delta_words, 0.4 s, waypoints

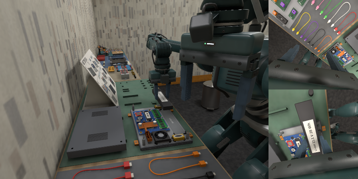R 112 317 696, 0 100 1, 99 0 15, 41. L 132 141 274, 0 100 0, -62 0 79, 90. Base. Camera 407, -2 37 93, 100 5 0

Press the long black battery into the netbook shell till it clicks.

R right 24 down 18 near 86 tipnear 1 close 10 L away 1 tipaway 0 B500500500
